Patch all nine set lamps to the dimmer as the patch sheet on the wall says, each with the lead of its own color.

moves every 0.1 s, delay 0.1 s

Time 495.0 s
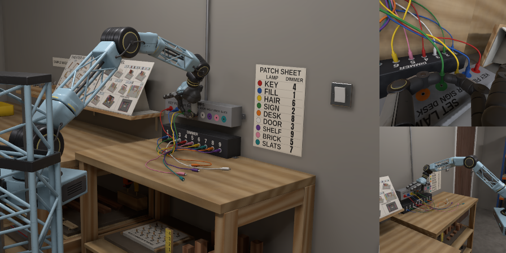C511 R495603857479584549443448564004t500484657i530625657m500511660r470626655e435519739

R506500504
R507500505
R508500507
R510499507
R508499505
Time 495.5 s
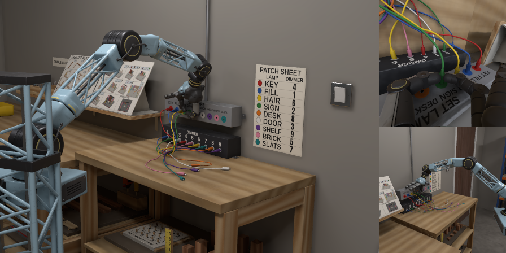C511 R497603859478584549443448564004t500484657i530625657m500511660r470626655e436521741

hold
R506499503
R505499502
R504499502
R504499501
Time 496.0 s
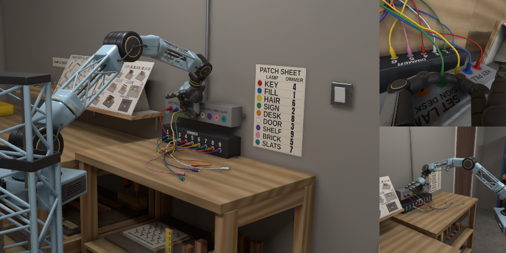C511 R497602859479584549443448564004t500484657i530625657m500511660r470626655e436521741

hold
R504499502
R503499502500500500500
hold
Rt500517489i500501500m500472480
Rt500506497m500489495
R502499502t500499500m500499500
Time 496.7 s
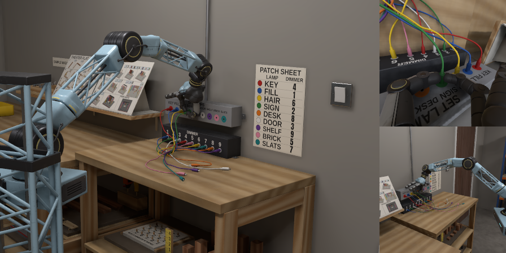C511 R497602859478584549443448564004t500484657i530625657m500511660r470626655e436521741

R502500502m500501500
Rt500499500
R501501501500499500500t500499500m500501500
R500501500t500497500m500502500
Rt500493500m500508500r500500501
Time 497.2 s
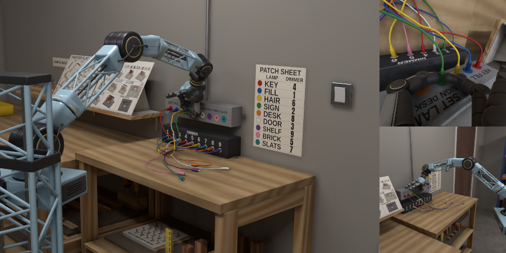C511 R497602859478584549443448564008t500482657i530625656m500513661r470626655e437522741

Rt500491500i500499500m500512499r500499501
Rt500495500m500509499
Rt500499501m500503500r500499501
Rt500501500
R500498498i500501500
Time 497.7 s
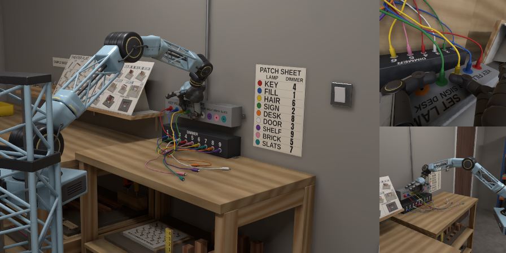C511 R497602859478584549443448564025t500475658i530624657m500523660r470625656e437522741

R498491490500501500500t500501500m500499500r500499501
R495484480500503500500
R491486472499509499500e474465481
R488494469498517498500e462460481
R486499468497521498500e458461480
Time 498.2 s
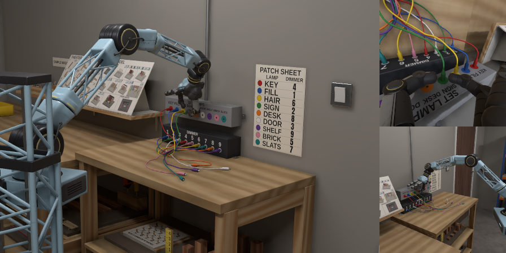C511 R495598850484585551449449569023t500476658i530625657m500522660r470625657e427508733

R487502464497526498500e455464479
R488506463496530498500e452468481
R489507466495530498500
R493506472495528498500
R497506476496526499500
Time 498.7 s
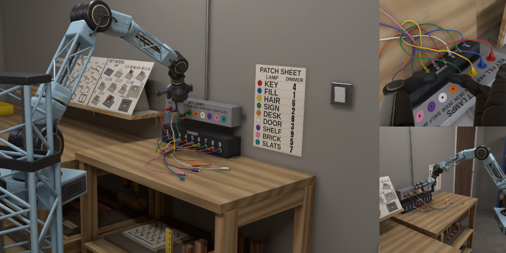C511 R489600831512587547490454588023t500476658i530625657m500522660r470625657e404493725

R498506479496525499500
R500505481495526499500
R501506482495526499500
R502507482495527500500
R505507482495530501500e467514529
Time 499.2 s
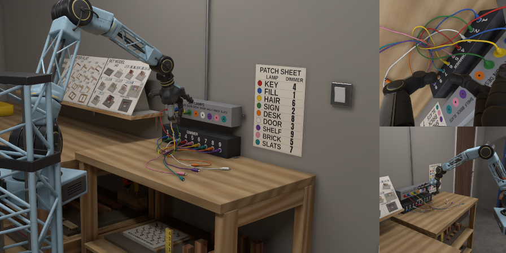C511 R489604819530590531533460585023t500476658i530625657m500522660r470625657e388492730

R507507483495532501500e469520535
R510508483494534501500e474527540
R513509482494537502500e481533543
R513510482495539503500e490536543
R513510480496540503500e499537540
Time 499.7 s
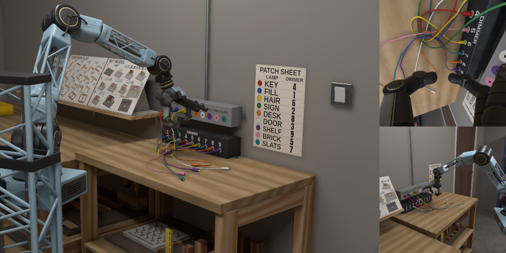C511 R494608808536593502580468551023t500476658i530625657m500522660r470625657e377506750

R514509480496539504500e509537536
R516510482497539505500
R518511484498539505500
R519510483499539505500
R516510481500538505500
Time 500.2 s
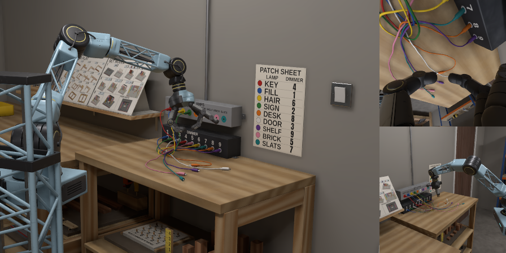C511 R501613797518595477596477483023t500476658i530625657m500522660r470625657e389524765

R513510477501538505500
R508509473501539505500e530517505
R506509471502539505500e526512502
R504510471503538504500e523506498
R504511470504538504500e521503495
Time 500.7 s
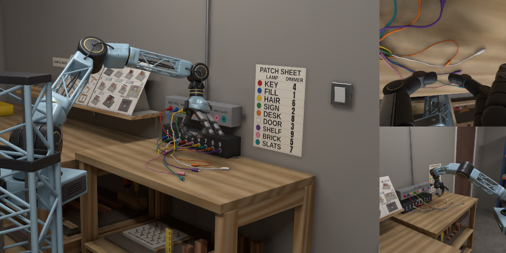C511 R506618785493597475566485426023t500476658i530625657m500522660r470625657e402531767

R504517472504536503500
R504523476503531502500
R502527485502519501500
R500527494501508501500
R499517499
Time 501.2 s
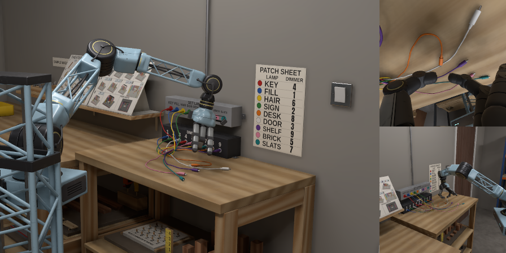C511 R507629772478597491513493401023t500476658i530625657m500522660r470625657e411535766

hold
hold
hold
R500510501
R500519501499500499500e499512508
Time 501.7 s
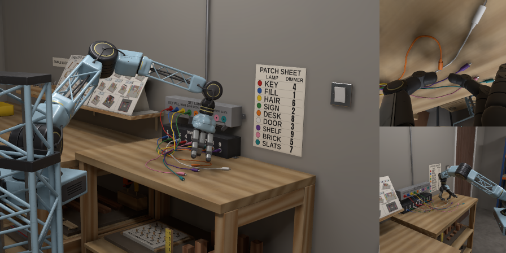C511 R507633772477597491513493401023t500476658i530625657m500522660r470625657e412536766

R501521501
R500517502
R500512503500501499500
R500509505500503499500
R499505509500506500500
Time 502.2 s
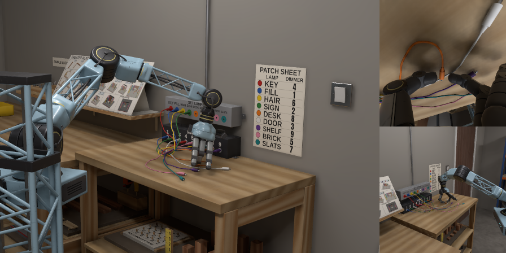C511 R507642773478597490511492401023t500476658i530625657m500522660r470625657e412541769

R499502512500508500500
R499501511500507500500
R500502507501506500500
R501504502
R500505498
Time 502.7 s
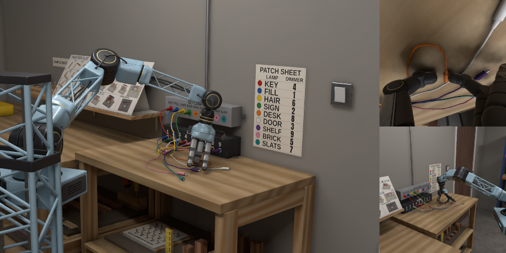C511 R507643778477597493499493400023t500476658i530625657m500522660r470625657e413543770

hold
R500504498
R500503498499500500500
R500503498t500499502
Rt500500502m500498500
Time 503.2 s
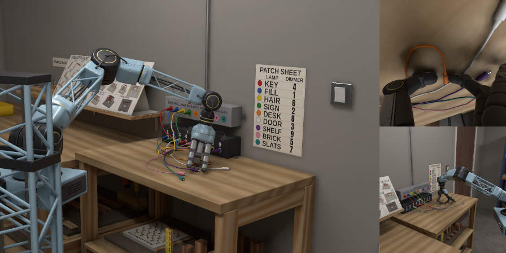C511 R507644778477597493499493400022t500476657i530625657m500522660r470625657e413542770

Rt500503501m500495500
Rm500495500
Rt500503501m500495500
Rt500503501m500495500
Rm500495500
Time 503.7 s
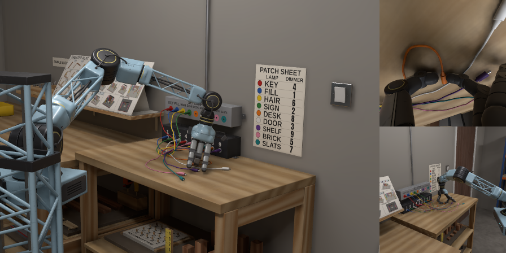C511 R507644778477597493499493400013t500480657i530625657m500516660r470625657e413542770

Rt500503501m500495500
Rt500503501m500495500
Rt500499501m500499499
Rt500507496i500498502m500486491r500496503
Rt500515491i500494505m500474481r500493506
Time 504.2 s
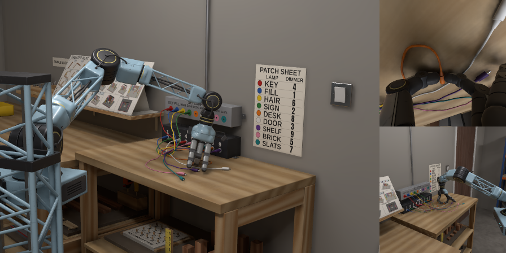C511 R507644777477597493499493400006t500482656i530625657m500511659r470624658e413542770

Rt500521487i500491508m500467473r500492506
Ri500492506r500492506
Rt500522487i500492506m500466473r500492506
Ri500492506r500492505
Ri500492505r500492505
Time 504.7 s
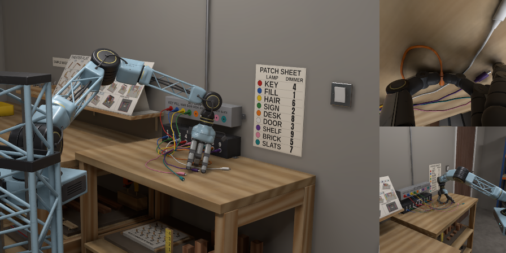C511 R507644777477597493499492400004t500483656i530615665m500510659r470611667e413543770

Ri500492505r500492505
Ri500507494r500508495
Ri500513489r500517488
Ri500515487r500518487
Ri500507494r500511491
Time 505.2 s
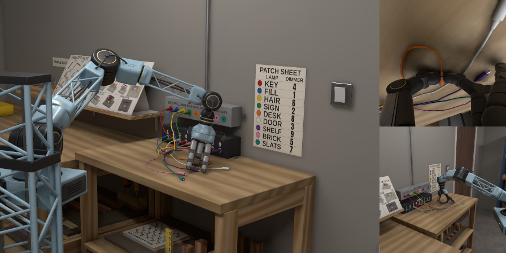C511 R507644777477597493499492400004t500484656i530624657m500511660r470621660e413543770

Ri500501499
Ri500499501
hold
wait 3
R499492500
R499479500e496492497
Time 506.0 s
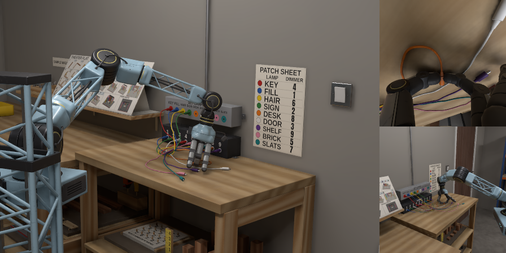C511 R507643777477597493499492400004t500484656i530626656m500511660r470626656e413542770

R500465500e495487495
R499458502500497500500e495484493
R498458507498486500500
R497463512497475500500
R496475517496467499500
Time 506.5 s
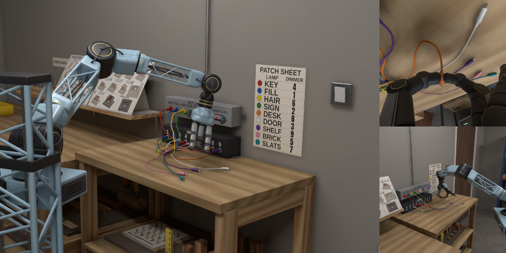C511 R506623780480597487519490402004t500484656i530626656m500511660r470626656e409534767

R495484518496463498500
R493488520496461498500e478496504
R494487519496461497500e475494503
R494487519497461496500e472489499
R494487519498461496500e471484495
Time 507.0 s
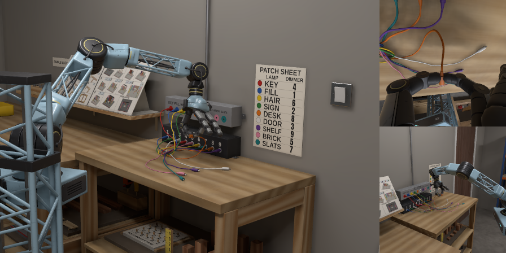C511 R504615790501596472578482440004t500484656i530626656m500511660r470626656e397530767

R493488519499461496500e470481492
R493487518499461496500
R490487516500461495500
R489487514501461495500
R488487513501461496500
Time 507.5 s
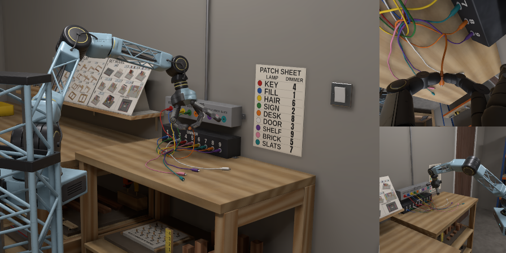C511 R500608799527594482596474508004t500484656i530626656m500511660r470626656e382516759

R489487513502461496500
R491488515503461496500e493464463
R492487515503461497500e503466462
R494488517504461498500e514469460
R495488517504463498500e522472459
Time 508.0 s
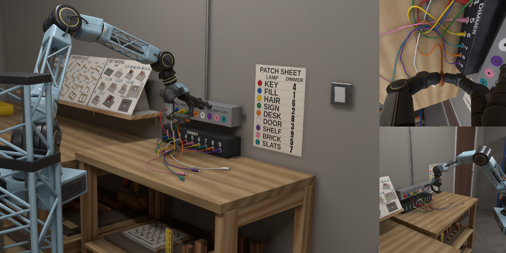C511 R496602808537592511564466570004t500484656i530626656m500511660r470626656e381498740

R497488516504466499500e527478463
R498490515504469500500e529484470
R500491515504471501500e530490475
R501491516504472501500e531494481
R502491516504473502500e531498486
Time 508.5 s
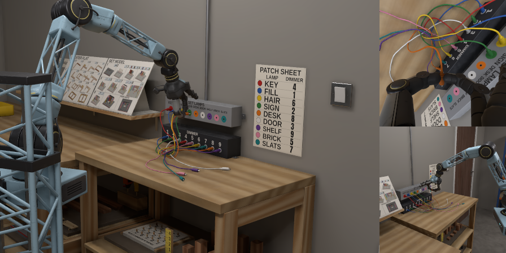C511 R494596817527590533518461590004t500484656i530626656m500511660r470626656e392491727

R502492516504474502500
R501492516504472503500
R499492516504469503500
R499498520505468504500
R500507527505467504500
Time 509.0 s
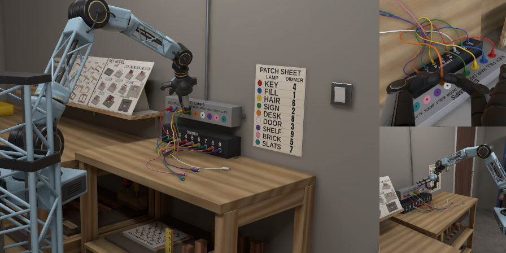C511 R494592826504588547470456585004t500484656i530626656m500511660r470626656e408492722

R502517531504472505500
R503522530504480505500
R505517523503488503500
R509509516502495502500
R507503509
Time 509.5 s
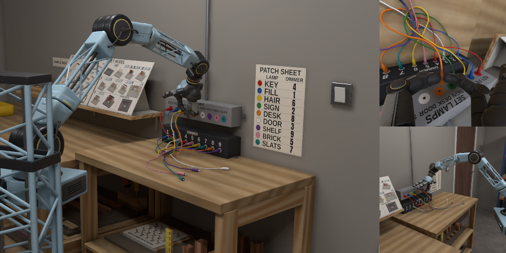C511 R496599842480585549442449564004t500484656i530626656m500511660r470626656e430508731

R504501503
hold
R501499500
hold
hold
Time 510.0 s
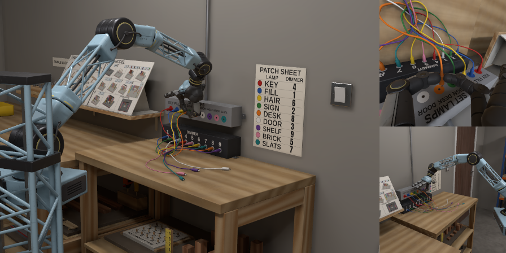C511 R497600843480585549443449564004t500484656i530626656m500511660r470626656e431510732

R503504504498500502500
R507507508496500505500
R510509510496500505500e513525518
R509505508497500504500
R506501507
